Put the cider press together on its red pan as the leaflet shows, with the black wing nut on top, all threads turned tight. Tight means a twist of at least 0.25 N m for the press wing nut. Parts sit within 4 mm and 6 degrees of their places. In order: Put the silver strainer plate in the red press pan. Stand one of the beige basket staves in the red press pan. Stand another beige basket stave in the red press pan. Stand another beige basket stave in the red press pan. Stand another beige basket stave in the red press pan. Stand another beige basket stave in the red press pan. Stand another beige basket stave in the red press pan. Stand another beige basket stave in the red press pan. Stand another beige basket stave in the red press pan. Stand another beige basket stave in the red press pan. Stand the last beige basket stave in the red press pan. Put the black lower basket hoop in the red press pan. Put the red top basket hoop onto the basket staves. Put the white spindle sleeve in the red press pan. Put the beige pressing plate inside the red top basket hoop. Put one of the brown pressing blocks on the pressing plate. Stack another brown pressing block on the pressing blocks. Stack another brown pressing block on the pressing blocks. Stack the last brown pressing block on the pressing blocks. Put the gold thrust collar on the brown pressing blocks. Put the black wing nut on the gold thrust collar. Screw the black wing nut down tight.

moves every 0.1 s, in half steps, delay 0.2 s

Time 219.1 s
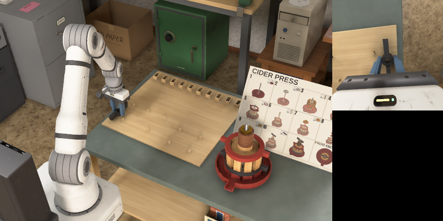C541 R428822621500600500418500557033e417694561

R570442452500518500500
R586446442500522500500
R591450439500524500500
R591452437498524499500
R591454437498524499500
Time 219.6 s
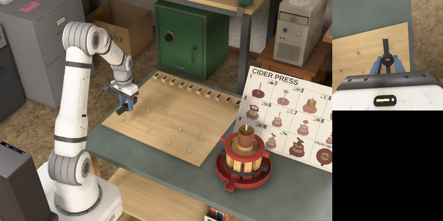C541 R443810611499600500427499568033e423685547

R591458437499524498500
R591458437501524498500
R591458437501524498500
R594458436498526499500
R593458438498526499500
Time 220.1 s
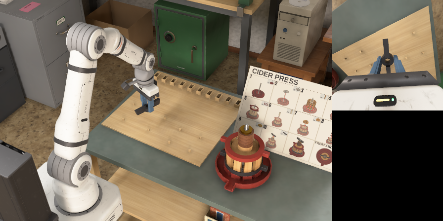C541 R468798593499600501444499583033e429680533

R593458438498524499500
R593458438500524500500
R593458438500524500500
R593458438499526498500
R591458437499526498500
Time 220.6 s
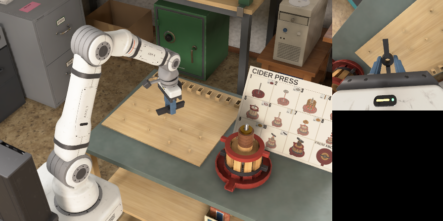C541 R489789579499600500462499592033e435679525

R591458437498524499500
R593458438500524500500
R593458438500524500500
R593458438501526498500
R593458438498526499500
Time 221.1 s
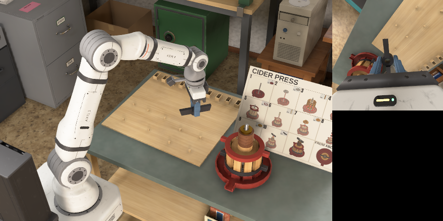C541 R512779564499600500482500598033e442680519

R593460438498524499500
R591462437498524499500
R594466436501526498500
R588474440501524498500
R578486446500520500500
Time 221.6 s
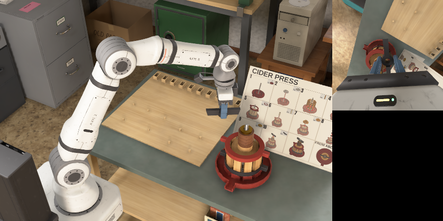C541 R538768546499600500507500600033e454685515

R555500462498514499500
R531512480499508498500
R510514495
hold
R498500499500500500500
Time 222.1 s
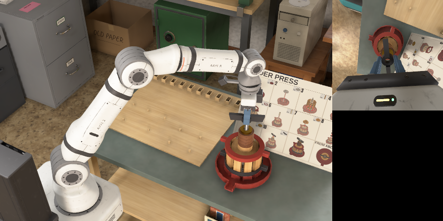C541 R550768538500600500517500598033e463691513

R498498499
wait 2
R500504500
R500510500
R500514500
R498514499
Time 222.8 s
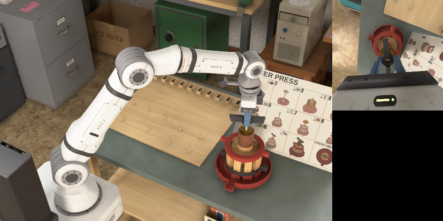C541 R550770538500600500517500598033e463691513

R498512499
R500510500500504500500
R500504500502522501500
R500502500500544500500
R500502500500570500500
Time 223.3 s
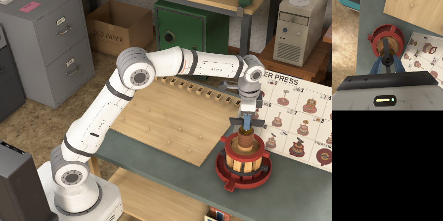C541 R550772538500600500523500597033e464691513

R498502499500588500500
R498502499500598500500
R498502499502602501500
R498502499500602500500
R498502501500600500500
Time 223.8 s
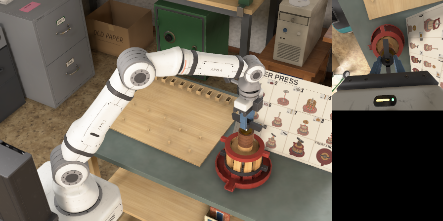C541 R550773538500600499577501564033e464691513

R498502501500600500500
R498502501500600500500
R498502501500602500500
R498502501501600498500
R498502501501590498500
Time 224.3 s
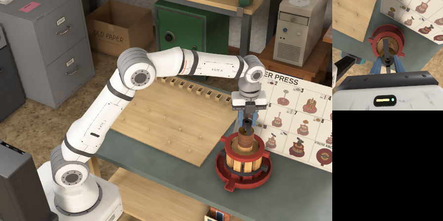C541 R550773538499600499596501472033e464692513

R498502501500578500500
R498502501500562500500
R498502501500544500500
R498502501500524500500
hold
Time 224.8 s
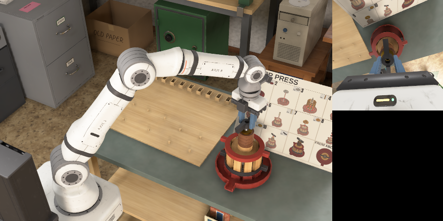C541 R550773538500600500562500421033e464692513

hold
hold
R498502501500498500540
R498502501500498500540
R499502502500498500540
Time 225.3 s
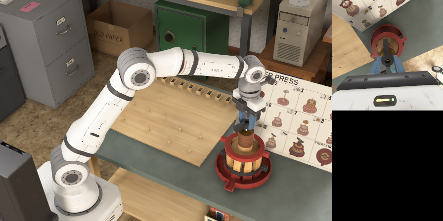C541 R550773538499600500559500419040e464692513

R500500500500500500540
R500500500500500500540
R500500500500500500540
R500500500500500500535
hold
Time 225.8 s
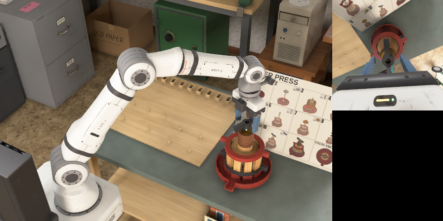C541 R550773538499600500559500419080e464692513

hold
hold
hold
hold
R487498496500498500500
R464496494500494500500
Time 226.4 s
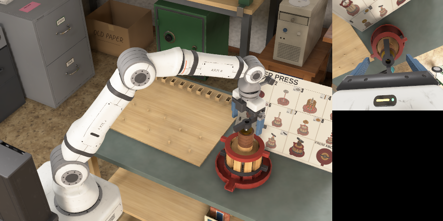C541 R550773538499600500559500419106e464692513

R436496498500488500500
R413496514500482500500
R410500536500478500500
R426500562500478500500
R462502574500478500500
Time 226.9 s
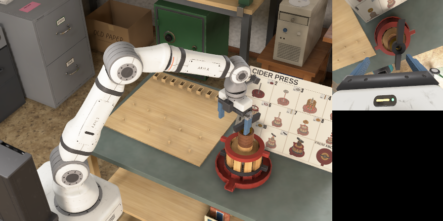C541 R534773541500600500568500426106e452683512

R499502581500478500500
R537500565501478502500
R568502539501478502500
R581502501500478500500
R578502460501478498500
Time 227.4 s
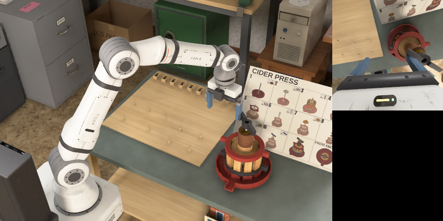C541 R538773557499600500581500442106e456687520

R554500428500478500500
R524500405500478500500
R484502404500478500500
R446500415501478498500
R420500445500478500500
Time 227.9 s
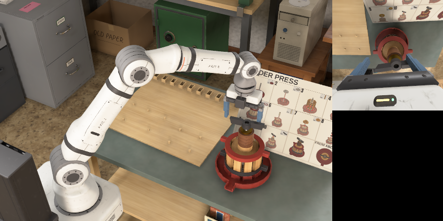C541 R545774538499600500591501459106e461689514

R406500481498478499500
R415500521498478499500
R435500552500478500500
R473500571499478502500
R513502577499478502500
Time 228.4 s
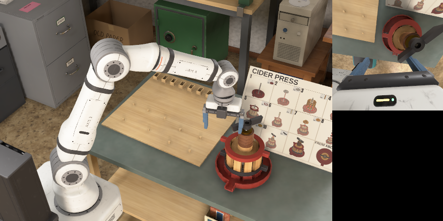C541 R527774538500600500597500476106e445680510

R549502562500478500500
R576502533500478500500
R586502492502478501500
R582502455502478501500
R556502423500478500500
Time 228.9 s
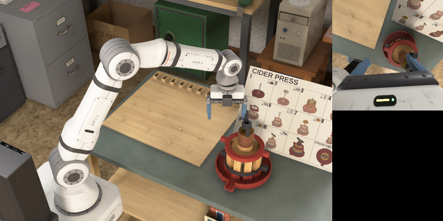C541 R540774547499600500600501497106e456687516

R522500402500478500500
R485500402501478498500
R449500416501480498500
R423500448498480499500
R412500487498478499500
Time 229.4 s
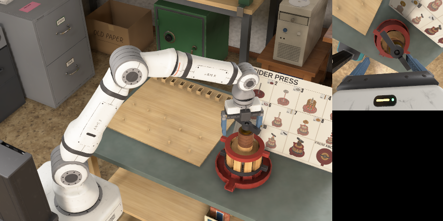C541 R539775526500600501599500516107e456685508

R424502524498478499500
R446502557500478500500
R482502574499478502500
R521500577499478502500
R558500559499478502500
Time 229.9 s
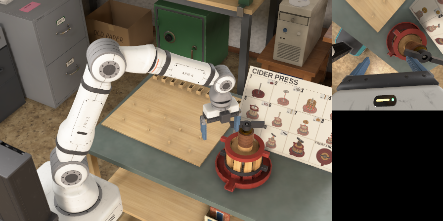C541 R526775534500600500594500533106e445679509

R585502529500478500500
R593502490500478500500
R585502450502478501500
R558502421502478501500
R525502401501478498500
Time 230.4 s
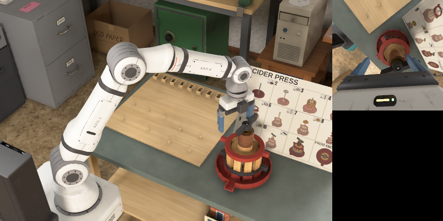C541 R545775538499600500586501550106e460689513

R486500406499478498500
R450500423499478498500
R427500456500478500500
R417500492500478500500
R430500532500478500500
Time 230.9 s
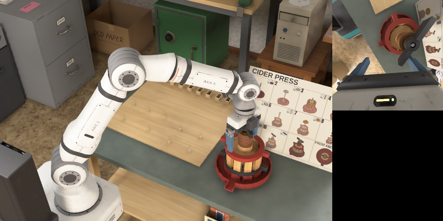C541 R540776518500600500575500566106e455684504

R454500564498478499500
R493500579499478502500
R533502579499478502500
R562502560499480502500
R575502535500482500500
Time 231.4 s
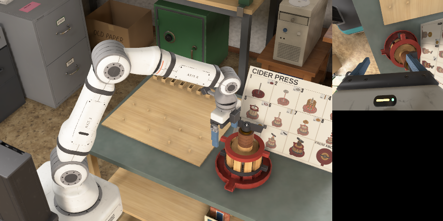C541 R533776532500600500561501579106e451682509

R571502508502484501500
R555502489502488501500
R534500485501494498500
hold
R502500499
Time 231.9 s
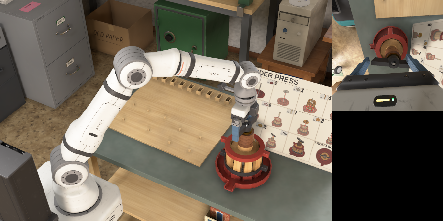C541 R548776535499600500551501586106e463690512

R500500500500500500500
hold
hold
R503500505500460500460
R505500510500420500460
R507500512500396500460
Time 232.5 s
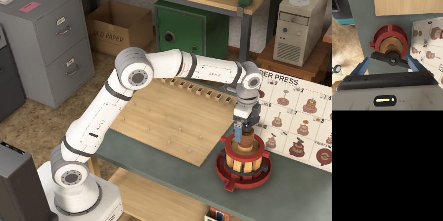C541 R549776535500600500535500594104e463690512

R507498512500392500460
R507498510500390500460
R505500510500392500460
R503500505500400500460
R501498502500414500460
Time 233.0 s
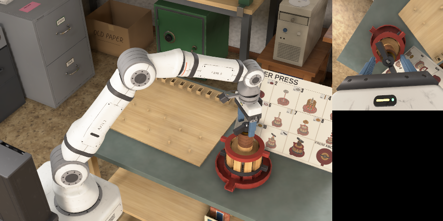C541 R550776538500600500446500584059e464692513

R500498500500446500460
R500500500500478500460
R500500500500496500464
R498500499500502500500
R498500499500518500500
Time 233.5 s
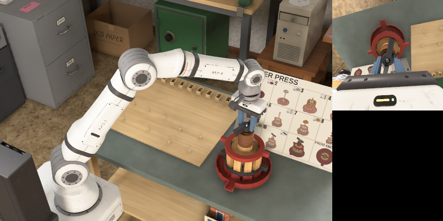C541 R550776538500600500422500562033e465692513

R498500499500536500500
R498500499500556500500
R498500499500570500500
R498500499500578500500
R498500499500580500500
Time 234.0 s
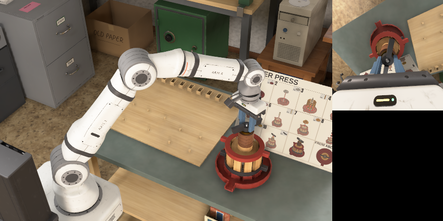C541 R550776538500600500453500588033e465692513

R498500499500580500500
R498500499500580500500
R498500499500574500500
R498500499500564500500
R498500499500548500500
